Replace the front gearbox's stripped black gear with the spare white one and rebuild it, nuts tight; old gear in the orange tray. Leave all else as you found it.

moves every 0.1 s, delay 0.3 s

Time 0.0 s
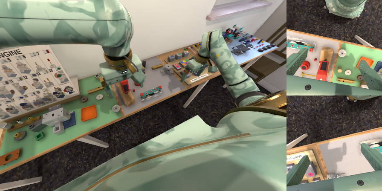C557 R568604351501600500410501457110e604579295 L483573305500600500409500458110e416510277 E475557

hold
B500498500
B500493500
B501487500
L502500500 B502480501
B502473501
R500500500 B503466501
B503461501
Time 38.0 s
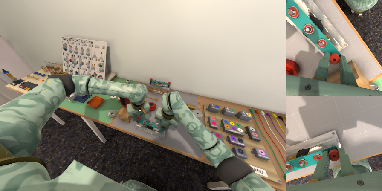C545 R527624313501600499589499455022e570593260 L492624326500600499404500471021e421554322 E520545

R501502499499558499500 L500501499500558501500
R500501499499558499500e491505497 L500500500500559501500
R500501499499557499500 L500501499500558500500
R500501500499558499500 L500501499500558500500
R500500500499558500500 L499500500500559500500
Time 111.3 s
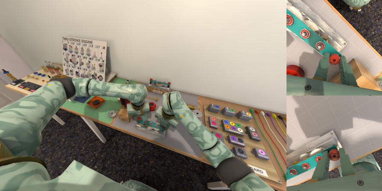C545 R527624314500600500584500446022e569593260 L492624326500600500402500482021e420557322 E520545

R500500499499560499500 L500499499500559501500
R500501499499559499500 L500499500500558501500
R500501500499559500500 L500499500500558501500
R500501500498559500500 L501499499500558501500
R500501500498558500500 L501499499500558501500
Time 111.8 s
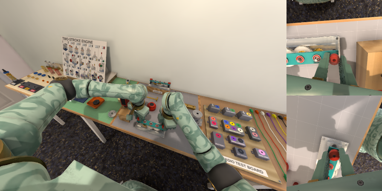C545 R527624314500600501506501400022e563597256 L492624326500600500427500569021e420559321 E520545

R500501500499551500510 L501499499500551500510
R500500500499512500509e508496503 L501499499500512500509
R500499500500470501500 L501499499500469500500
R501499500501446501500 L500499500500446500500e500497501
R500499499501442501500 L499500499500442500500
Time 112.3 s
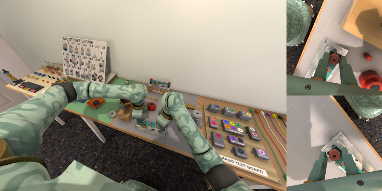C545 R527624314500600501422501437032e561598256 L492624326500600500513500599031e420562320 E520545

R499498499501442500500e517489508 L499500499500441500500
R500498500501442500500e512492506 L500500500500441499500
R500499500501442501500e505497503 L500499500501442499500
R500500499500442501500e502499501 L500499499500442500500
R500499499501442501500e500499500 L500499499500441500500
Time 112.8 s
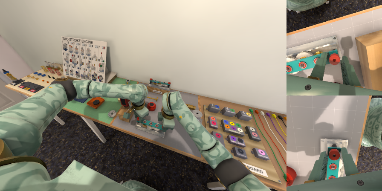C545 R527624314501600501505500400031e568594259 L492624326500600500427500568030e420560321 E520545

R500499500501450501469e499500499 L500500499500449500470
R500499500500488500500 L500500500500488500500
R500500499500530499500 L500499500500530500500
R500500499500554499500 L500499500500554500500
R500500499499559500500 L500500500500559500500
